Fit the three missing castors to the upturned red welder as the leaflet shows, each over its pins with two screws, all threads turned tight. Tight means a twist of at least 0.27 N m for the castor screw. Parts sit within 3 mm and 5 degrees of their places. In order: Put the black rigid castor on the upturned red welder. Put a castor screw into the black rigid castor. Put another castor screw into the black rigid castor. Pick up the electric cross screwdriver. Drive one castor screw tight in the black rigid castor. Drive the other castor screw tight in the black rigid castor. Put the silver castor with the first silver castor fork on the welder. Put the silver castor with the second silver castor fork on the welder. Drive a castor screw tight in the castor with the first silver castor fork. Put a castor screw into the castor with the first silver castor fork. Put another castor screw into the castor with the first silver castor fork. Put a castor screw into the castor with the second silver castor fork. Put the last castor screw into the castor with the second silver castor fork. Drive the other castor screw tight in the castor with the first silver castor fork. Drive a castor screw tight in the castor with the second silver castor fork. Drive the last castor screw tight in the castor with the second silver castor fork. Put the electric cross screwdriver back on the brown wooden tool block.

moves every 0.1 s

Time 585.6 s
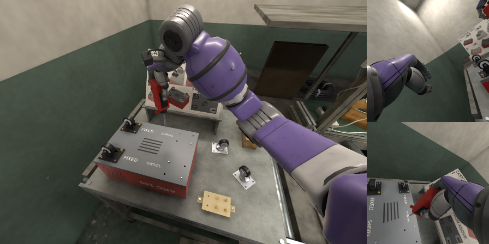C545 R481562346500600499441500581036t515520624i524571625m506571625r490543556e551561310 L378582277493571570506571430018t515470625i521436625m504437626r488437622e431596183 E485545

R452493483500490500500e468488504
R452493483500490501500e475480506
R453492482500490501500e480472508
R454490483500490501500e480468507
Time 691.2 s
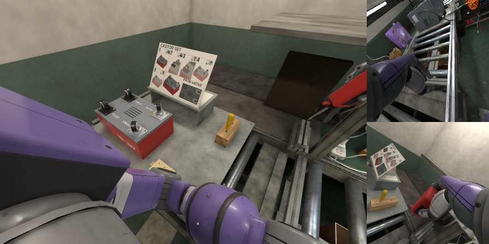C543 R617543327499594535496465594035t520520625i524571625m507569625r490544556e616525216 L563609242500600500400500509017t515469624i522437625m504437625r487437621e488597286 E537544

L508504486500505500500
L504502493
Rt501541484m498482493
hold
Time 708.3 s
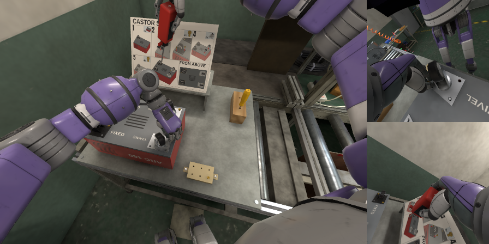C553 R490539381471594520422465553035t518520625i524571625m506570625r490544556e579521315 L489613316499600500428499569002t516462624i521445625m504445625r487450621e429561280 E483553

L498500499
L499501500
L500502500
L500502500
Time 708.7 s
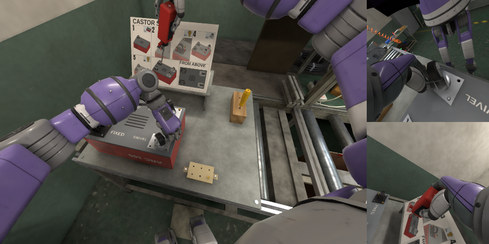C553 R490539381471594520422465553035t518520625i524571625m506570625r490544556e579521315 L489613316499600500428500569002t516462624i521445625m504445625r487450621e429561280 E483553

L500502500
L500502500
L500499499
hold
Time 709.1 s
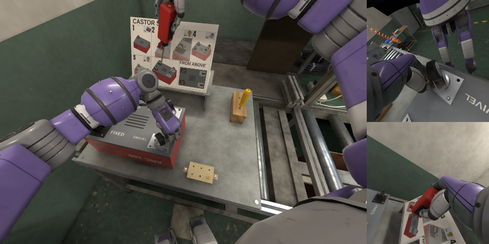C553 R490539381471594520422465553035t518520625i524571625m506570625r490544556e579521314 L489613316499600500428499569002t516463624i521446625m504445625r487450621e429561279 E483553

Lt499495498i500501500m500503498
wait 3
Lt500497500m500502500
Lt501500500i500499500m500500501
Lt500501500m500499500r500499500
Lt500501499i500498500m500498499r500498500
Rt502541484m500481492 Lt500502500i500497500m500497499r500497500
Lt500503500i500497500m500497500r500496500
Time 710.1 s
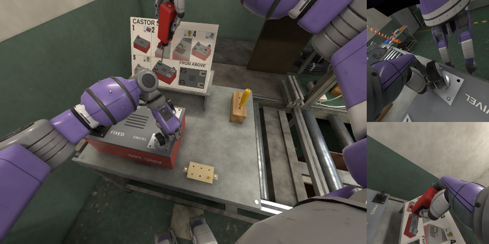C553 R490539381471594520422465553035t518520625i524571625m506570625r490544556e579521315 L489613316499600500428500569007t515465624i521444625m504443625r487448621e429561279 E483553

Lt500505500i500493500m500495500r500491500
Lt500503500m500495500r500491500
Lr500492500
hold
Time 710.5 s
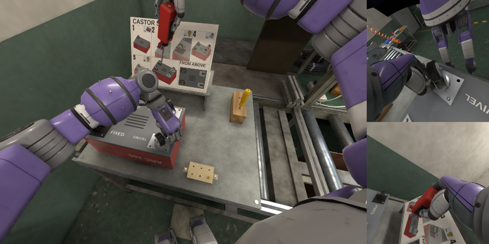C553 R490539381471594520422465553035t518520625i524571625m507570625r490544556e579521315 L489613316499600500428499569017t515469624i521438625m504437625r487438621e429561279 E483553

L500496500
L501487501
L502476504
L504468508
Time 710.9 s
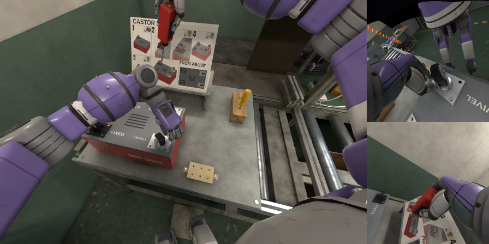C553 R490539381471594520422465553035t518520625i524571625m507570625r490544556e579521315 L489607317499600500428499569017t515469624i521437625m504437625r487437621e428559281 E483553

L506462506500499500500
L507458501500497500500
L510468493500493500500
L516484486500487500500
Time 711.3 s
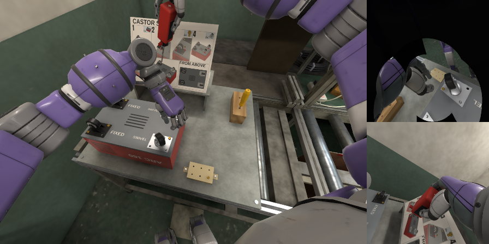C553 R490539381471594520422465553035t518520625i524571625m507570625r490544556e579521315 L492591317499600500424499565017t515469624i521437625m504437625r487437621e428553283 E483553

L522495481500484499500e490506493
L523499480500482499500
L523501481500482500500
L522503482499482500500
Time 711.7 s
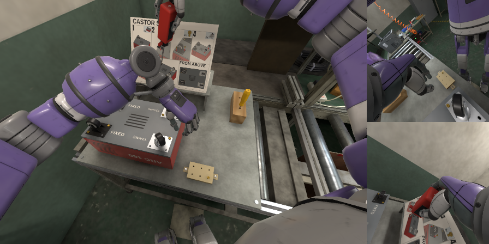C553 R490539381471594519422465553035t518520625i524571625m507570625r490544556e579521315 L502590309499600501410499544017t515469624i521437625m504437625r487437621e425556280 E483553

L520505484500482499500
L519509484500482499500
L518512485500483499500
L517516485500482499500
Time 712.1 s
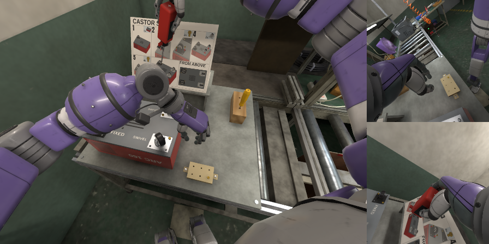C553 R490539381471594519422465553035t518520625i524571625m507570625r490544556e579521315 L511594302500600500402500518017t515469624i521437625m504437625r487437621e424561277 E483553

L515519487500482499500
L513521488500483500500
L513523489500483500500
L513525489500482499500
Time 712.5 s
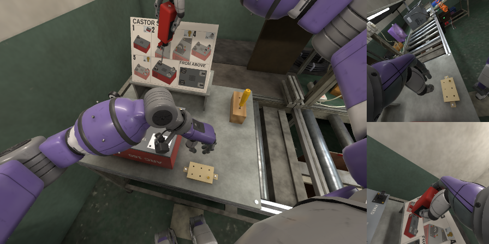C553 R490539381471594520422465553035t518520625i524571625m507570625r490544556e579521315 L517603297500600500400500491017t515469624i521437625m504437625r487437621e424569273 E483553

L513526489500482499500
L512526490500482500500
L512525490501482500500
L512526490501482500500
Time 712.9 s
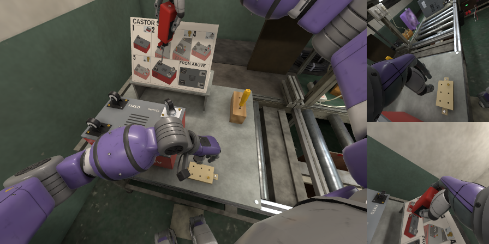C553 R490539381471594520422465553035t518520625i524571625m507570625r490544556e579521315 L522614292500600500407500464017t515469624i521437625m504437625r487437621e428579265 E483553

L513526489500482500500
L513526489500482500500
L512527490501483500500
L511526491501484500500
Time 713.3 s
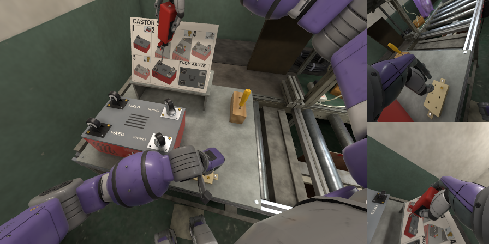C553 R490539381471594520422465553035t518520625i524571625m507570625r490544556e579521315 L528626288501600500420500441017t515469624i521437625m504437625r487437621e436589256 E483553

L509527492500487500500e514514481
Rt503541484 L506530494500491500500e509510485
L502528498501496500500
L501524499
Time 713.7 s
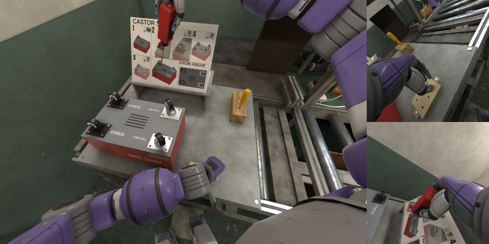C553 R490539381471594519422465553035t518520625i524571625m507570625r490544556e579521315 L530638285501600500429500430017t515469624i521437625m504437625r487437621e440594249 E483553

L500515500
L500506500
hold
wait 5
L499501500
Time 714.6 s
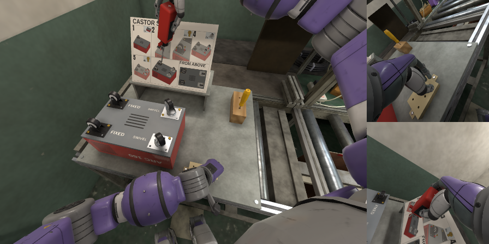C553 R490539381471594520422465553035t518520625i524571625m507570625r490544556e579521315 L531642286501600500429501430017t515469624i521437625m504437625r487437621e440595247 E483553

L498502501
L498503502
L498503502500499500500
L498503502
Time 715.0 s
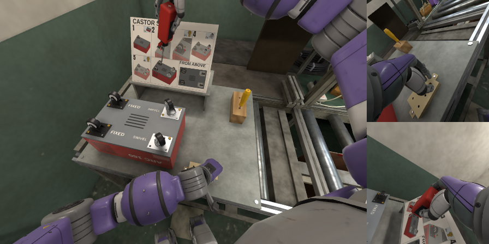C553 R490539381471594520422465553035t518520625i524571625m507570625r490544556e579521315 L530643286501600500429501430017t515469624i521437625m504437625r487437621e440595247 E483553

L498504502
L499504501
L499504500
L500504500
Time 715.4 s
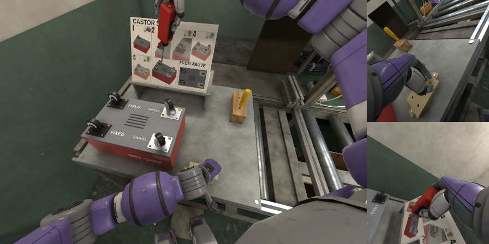C553 R490539381471594520422465553035t518520625i524571625m507570625r490544556e579521315 L529645287501600500429501429017t515469624i521437625m504437625r487437621e439595247 E483553

L500505500
L501505500
Rt504541484 L500504499
L500504499
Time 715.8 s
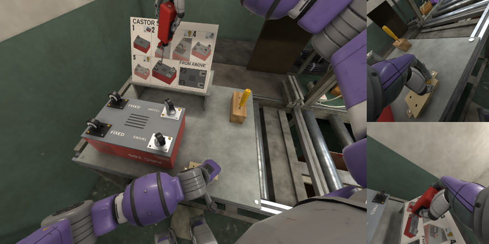C553 R490539381471594520422465553035t518520625i524571625m507570625r490544556e579521315 L529647287501600500429501429017t515469624i521437625m504437625r487437621e440595246 E483553

L500505500
L500500500
Lt500498500
Lt500494499i500502500m500501500
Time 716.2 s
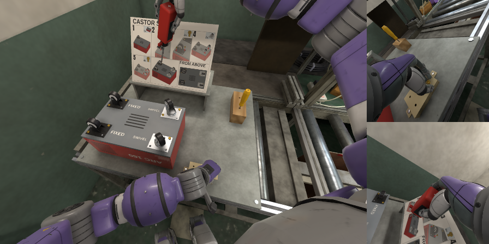C553 R490539381471594519422465553035t519520625i524571625m507570625r490544556e579521315 L529647287501600500429501429017t515469624i521437625m504437625r487437621e440595246 E483553

hold
hold
Li500502500m500501500
Lt500503501i500500501r500501500
Lt500500501i500504500m500504500r500505500
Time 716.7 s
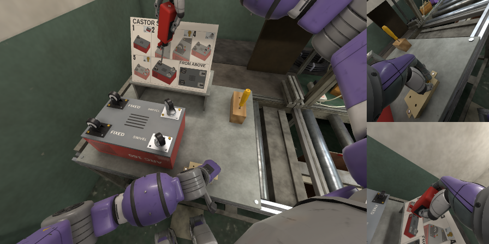C553 R490539381471594520422465553035t519520625i524571625m507570625r490544556e579521315 L529647287501600500429501429011t515465623i521440625m504438625r487437621e440595246 E483553

Li500504500
Lt500497501i500506500m500504501r500505500
Lt500497500i500505500m500504500r500505500
Lt500496500i500505500m500505500r500505500
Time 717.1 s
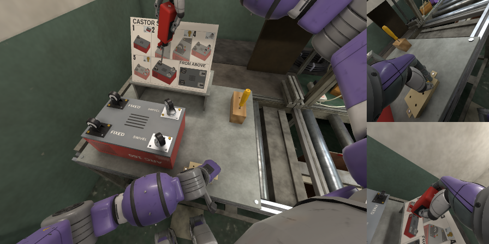C553 R490539381471594520422465553035t519520625i524571625m507570625r490544556e579521315 L529647287501600500429501429004t515464625i521446626m504443625r487444622e440595246 E483553

Lt500498500i500502500m500503500r500505500
Lt500495499i499502499m500501500r500505500
L500501500t500495498m500500499
Lt500493498i500504499m500502499r500504500
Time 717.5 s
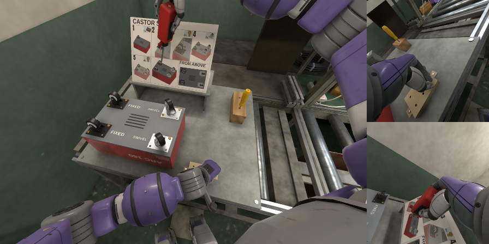C553 R490539381471594520422465553035t519520625i524571625m507570625r490544556e579521315 L529647287501600500429501429002t515462624i521447625m504443626r487450622e440595246 E483553

hold
L500500500t500495499
hold
L500500500
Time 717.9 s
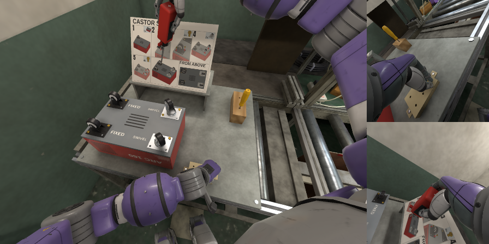C553 R490539381471594520422465553035t519520625i524571625m507570625r490544556e579521315 L529647287501600500429501429001t515462625i521449625m503443626r487452622e440595246 E483553

Le497494512
Rt501541484 Le493485527
Le493480533
Le496478534
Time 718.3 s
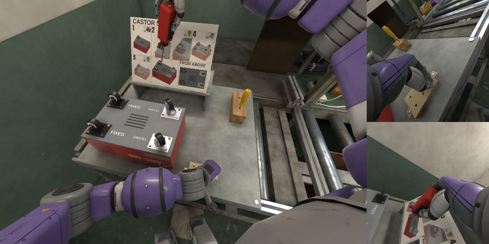C553 R490539381471594520422465553035t518520625i524571625m507570625r490544556e579521314 L529647287501600501429501429000t516461624i521449625m503443626r487452622e438590255 E483553

Le499477532
Le502475532
Li499501499m501504498e505473531
L500500500e507472530
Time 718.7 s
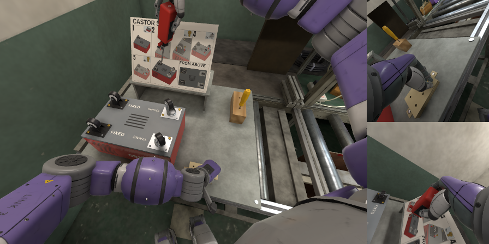C553 R490539382471594520422465553035t518520625i524571625m507570625r490544556e579521315 L529647287501600501429501429000t516461625i521449625m504443626r487452622e438579269 E483553

Le510472528
L500494500e509474524
L499486500e504479516
L497477501500498500500e496484510
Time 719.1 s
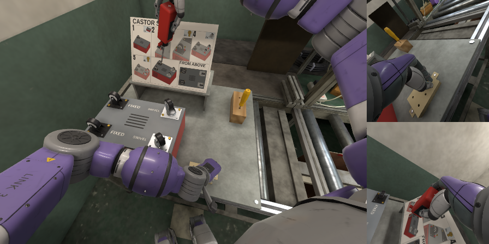C553 R490539381471594520422465553035t518520625i524571625m507570625r490544556e579521315 L529643287501600501430501429001t516462625i521448625m504443626r487452622e441569279 E483553

L493470503500495500500e491486507
L487469505499490500500e487489504
L481471508499485501500e485491501
L478472508500482501500e485493499
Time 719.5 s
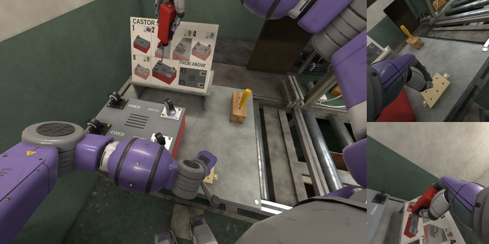C553 R490539381471594520422465553035t518520625i524571625m507570625r490544556e579521315 L522630289500600500444500417001t516462625i521448625m504443626r487452622e436563281 E483553

L478472508500483500500t499495498i501500500e486493499
L478472509500483500500e487492500
L478472509500482501500e489492500
L478472509500482501500e491492500
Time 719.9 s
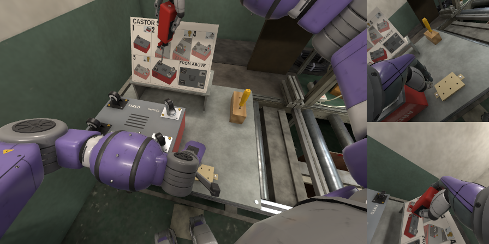C553 R490539381471594520422465553035t518520625i524571625m507570625r490544556e579521315 L512617293500600500467500405001t516461624i522448625m504443626r487452622e430560281 E484553

L478473509500482501500e491492500
L477475509500483500500e491493500
L475475510500482500500e490492500
L475477510500483501500e490492499
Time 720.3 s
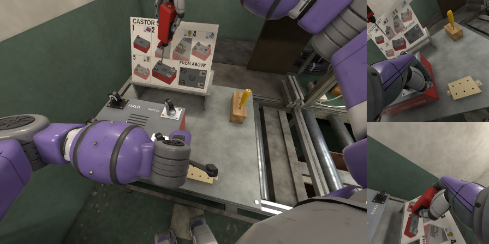C553 R490539381471594519422465553035t518520625i524571625m507570625r490544556e579521314 L502606297501600500494500400001t516461624i522448625m504443626r487452622e425557280 E483553

L474479511500483501500e490492498
L472481511500482501500e489493497
L471483511500482501500e487493496
L470484512500483500500e486491496
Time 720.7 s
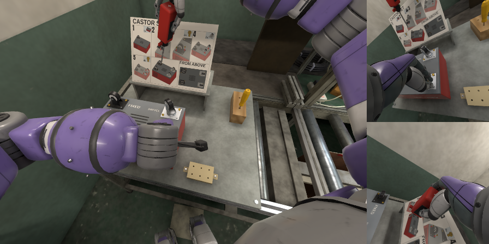C553 R490539382471594520422465553035t518520625i524571625m507570625r490544556e579521315 L489598303500600500521500402001t516461624i522448625m504443626r487452622e419553279 E483553

L468486512500483500500e485482498
L468487512500483501500e485473501
L469487513500482501500e486468500
L475502510499486500500e490478499
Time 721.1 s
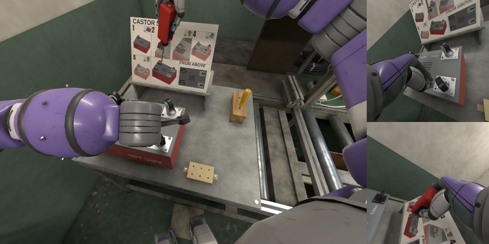C553 R490539382471594520422465553035t518520625i524571625m507570625r490544556e579521315 L476593308500600500545500411001t516461624i522448625m504443626r487452622e412543278 E483553

L483521506500491500500e494497497
L490531502500495501500e498512496
L497531500e502515496
L500527500e502514497
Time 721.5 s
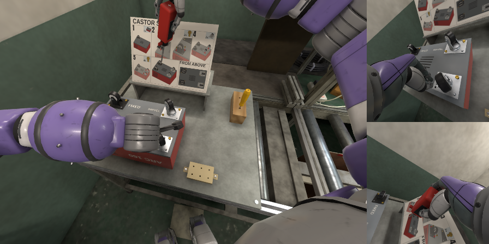C553 R490539381471594520422465553035t518520625i524571625m507570625r490544556e579521315 L472605309500600500551500414001t516461624i522448625m504443626r487452622e411545277 E483553

L500523499e502512497
L500514499
hold
hold
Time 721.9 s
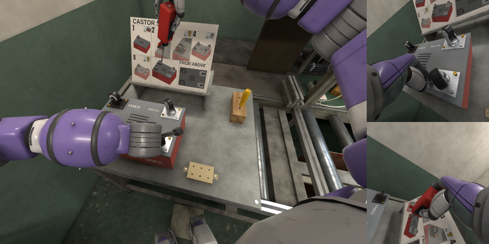C553 R490539381471594520422465553035t518520625i524571625m507570625r490544556e579521315 L472610309500600500551500414001t516461624i522448625m504443626r487452622e412548276 E483553

hold
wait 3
Li499502500m500506498
L499501499t499495498m500506497
L499502499i499503499
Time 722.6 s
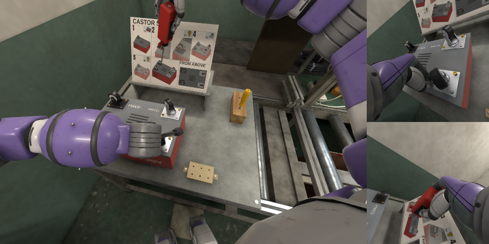C553 R490539381471594520422465553035t518520625i524571625m507570625r490544556e579521315 L472610309500600500551500414000t516461624i521448626m504444626r487452622e412548276 E483553

L500503499t499494499
L500503500m501504498
L500502500
L500502500
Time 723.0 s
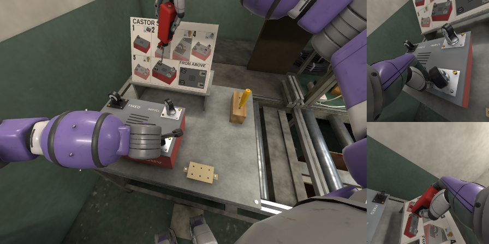C553 R490539381471594520422465553035t518520625i524571625m507570625r490544556e579521315 L472612309500600500551500414000t515462625i521449625m504444625r487452622e412549275 E483553

Li500501500
L500501500
L500501500
hold
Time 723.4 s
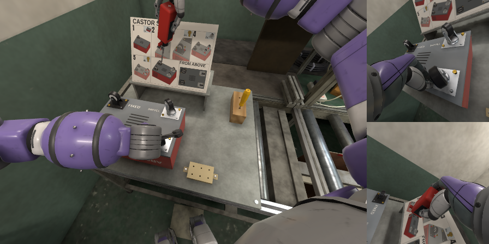C553 R490539381471594520422465553035t518520625i524571625m507570625r490544556e579521315 L472612309500600500551500414000t515462625i521449625m504444625r487452622e412549275 E483553

L500501500
L500502500
hold
L500501499
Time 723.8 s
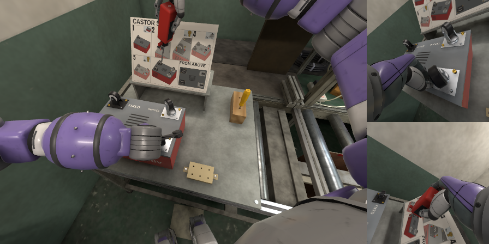C553 R490539381471594520422465553035t518520625i524571625m507570625r490544556e579521315 L472613309500600500551500414000t515462625i521449625m504444625r487452622e412550275 E483553

L500502500
L500500500
Lt499496498i500500499
Lm500504498
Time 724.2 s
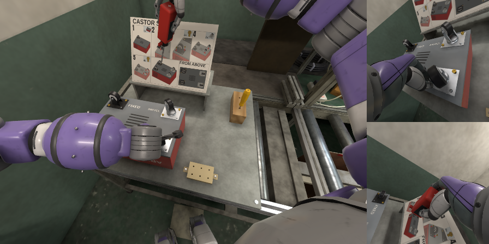C553 R490539381471594519422465553035t518520625i524571625m507570625r490544556e579521315 L472613309500600500551500414001t516461625i521448625m504443626r487452622e412550275 E483553

hold
Li500501500m500505498
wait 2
L500499499
L500498499
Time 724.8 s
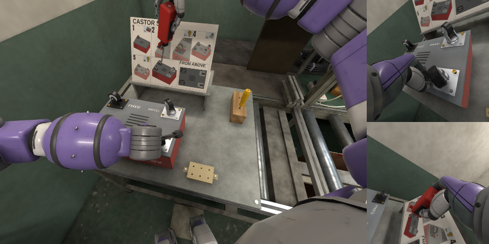C553 R490539381471594520422465553035t518520625i524571625m507570625r490544556e579521315 L472613309500600500551500414000t516461624i521448625m504444626r487452622e412550275 E483553

hold
L501500500
L501500500t500496499i499503499m500502499
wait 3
Rt503541484
hold
L501500500t500498500i500501500m500501500
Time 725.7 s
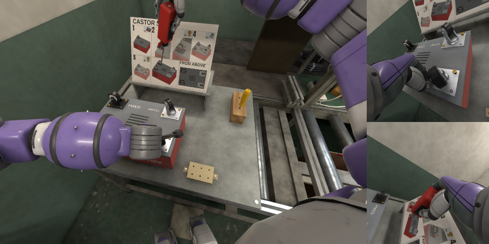C553 R490539381471594520422465553035t519520625i524571625m507570625r490544556e579521315 L472612309500600500551500414000t515460624i521449625m504444625r487452622e412550275 E483553

Lt500499500i500501500m500501500
Lt500501500i500499500m500499500r500499500
Lt500502500i500498500m500498500r500498500
Lt500503500i500497500m500497500r500497500
Lt500503500i500497500m500497500r500496500
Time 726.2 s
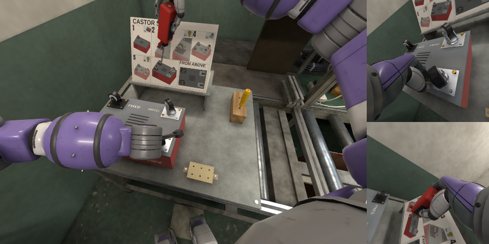C553 R490539381471594520422465553035t519520625i524571625m507570625r490544556e579521315 L472612309500600500551500414004t515463624i521446625m503441626r487449622e412550275 E483553

Lt500507500i500491500m500493500r500492500
Li500491500r500487500
Lm500497500r500491500
Lr500494500
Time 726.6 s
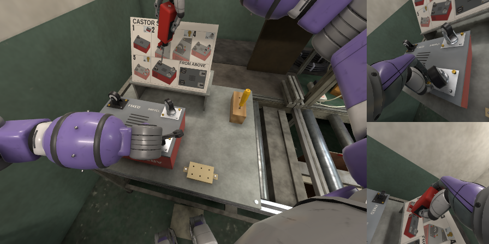C553 R490539381471594520422465553035t519520625i524571625m507570625r490544556e579521315 L472612309500600500551500414017t514469624i521437625m503436626r487438621e412550275 E483553

L500496500m501501500
L500487500
L500476500
L500466499
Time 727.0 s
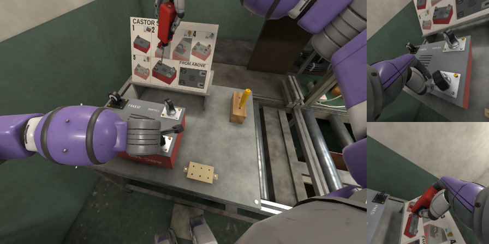C553 R490539381471594520422465553035t519520625i524571625m507570625r490544556e579521315 L472605309500600500551500414017t515469624i521437625m504437626r487436621e411548276 E483553

L500458501500500499500e496478504
L501452504501501498500e495466505
L503451510503503496500e493460503
L506455518505506492500e489467496
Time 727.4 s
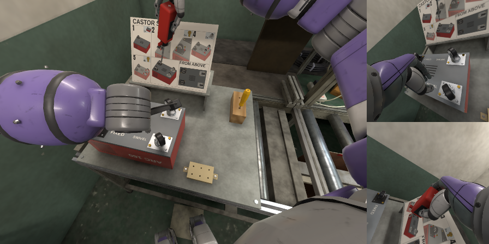C553 R490539382471594520422465553035t519520625i524571625m507570625r490544556e578521315 L473585312505600503548501412017t515469624i521437625m504437626r487436621e409534278 E483553

L507456523506508489500e486477491
L507455525507509488500e485482489
L508456523507510488500e487491489
L510458519508510488500e489496490
